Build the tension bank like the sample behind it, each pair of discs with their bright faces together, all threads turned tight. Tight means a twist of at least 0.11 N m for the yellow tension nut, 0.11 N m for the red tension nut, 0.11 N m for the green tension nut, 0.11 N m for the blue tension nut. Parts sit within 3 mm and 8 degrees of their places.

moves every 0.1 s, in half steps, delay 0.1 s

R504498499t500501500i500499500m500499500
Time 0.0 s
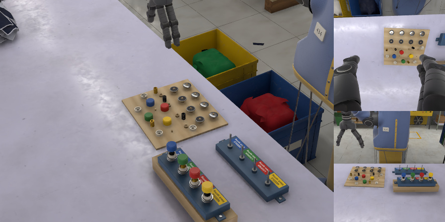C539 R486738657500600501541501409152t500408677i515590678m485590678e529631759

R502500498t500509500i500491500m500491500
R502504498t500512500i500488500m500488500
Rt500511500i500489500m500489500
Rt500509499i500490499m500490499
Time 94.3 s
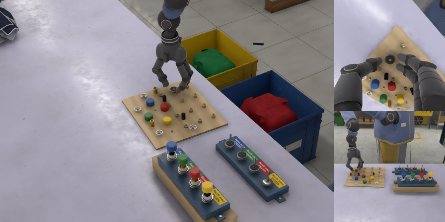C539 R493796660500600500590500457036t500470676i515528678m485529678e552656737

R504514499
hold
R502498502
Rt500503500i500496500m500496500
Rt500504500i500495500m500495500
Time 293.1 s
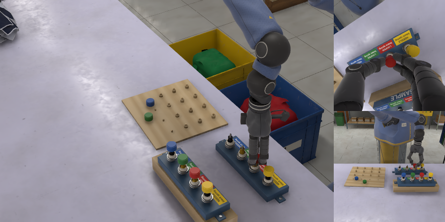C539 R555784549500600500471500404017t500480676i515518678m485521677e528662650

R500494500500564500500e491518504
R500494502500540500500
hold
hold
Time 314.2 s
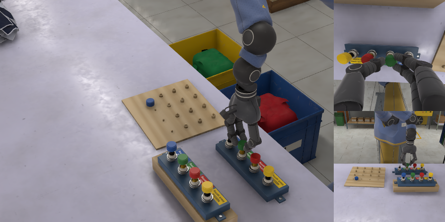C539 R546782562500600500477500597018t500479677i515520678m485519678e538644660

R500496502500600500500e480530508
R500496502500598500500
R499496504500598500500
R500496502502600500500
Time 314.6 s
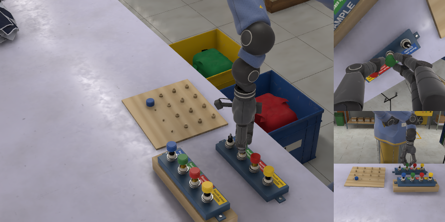C539 R546782562500600500538500592018t500479677i515520678m485520678e535649662

R502496502502600500500e485526505
R502496502502600500500
R501496504500598500500
R503496505500598500500e482532509
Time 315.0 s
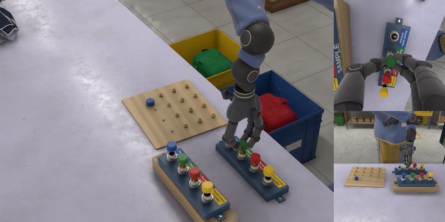C539 R546782562500600500590500544018t500479677i515520678m485520678e532653663

R503496505502600500500e476542509
R503496505502600498500
R504496503502598498500
R504496503500598500500
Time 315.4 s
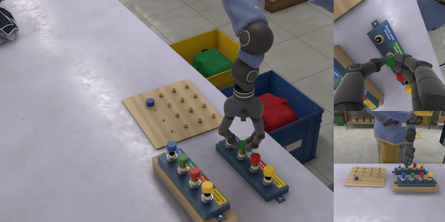C539 R545782563500600500594500465018t500479677i515520678m485520678e529659665

R505496503500598500500e489522506
R505496503500600500500
R504496503502600500500
R506496501502598500500e489522502
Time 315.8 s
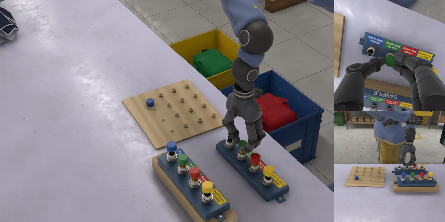C539 R546782563500600500555500416018t500480676i515520678m485520678e527662666

R506496501500598500500
R504496501500600498500
R504496501500600500500
R504496501500600500500
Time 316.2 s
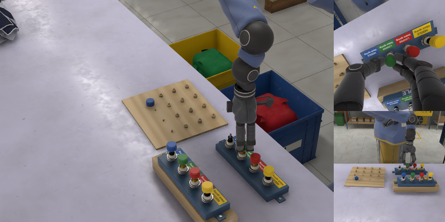C539 R546782563500600500486500401018t500479677i515520678m485520678e526665666

R504496499500592500500t500508497i500494498m500494498
R502496498500572500500t500502500i500498500m500498500e505490497
R502496500500546500500t500499500i500501500m500501500
R502496500500522500500t500498500i500503500m500503500
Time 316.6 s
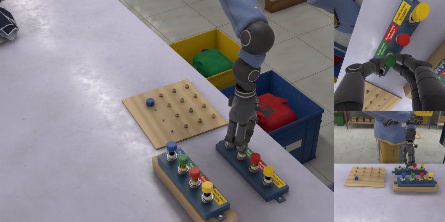C539 R547782563500600500438500421020t500478677i515521678m485520678e527663666

Rt500497500i500504500m500504500
Rt500496500i500505500m500505500
Rt500496499
Ri500502500
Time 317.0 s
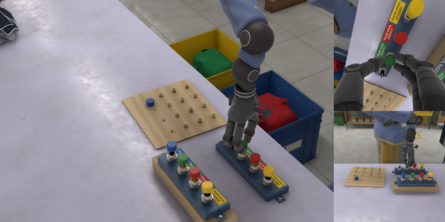C539 R546782563500600500436500423030t500473677i515526678m485525678e526664666

R504496501500490500500
R504496503500460500500
R502496502500430500500e511478498
R502496502498412500500
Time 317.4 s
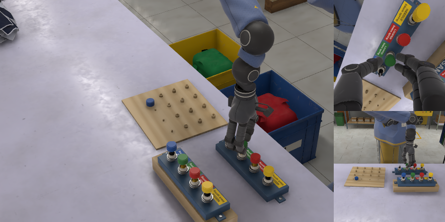C539 R546782563500600500466500406032t500472676i515526678m485526678e528661666

R502496500498404502500
R502498500498400502500
R500496500500402502500
R500496500500402500500
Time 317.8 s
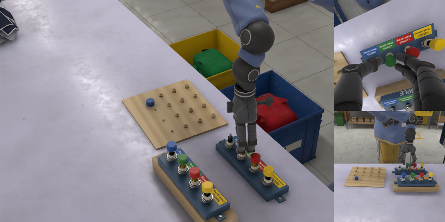C539 R546782563500600500527500404032t500472676i515526678m485526678e530657665

R500496500500402500500
R502498500500400500500
R502496500498400500500
R502496500498402502500
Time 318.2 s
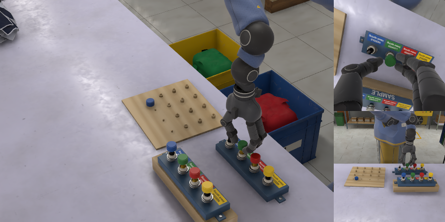C539 R546782563500600500584500446032t500472676i515526678m485526678e533652664

R502496498498402502500
R502498498500402502500
R502496498500400500500
R502496500500400500500e508488491
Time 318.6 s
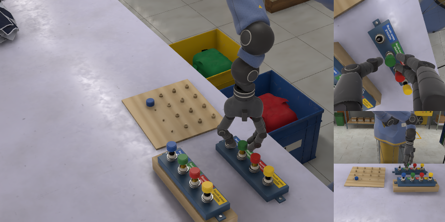C539 R545782562500600500599500514032t500472676i515526678m485526678e536647662

R504496499498400500500
R504498499498402502500
R504496501498402502500
R506496499500402500500
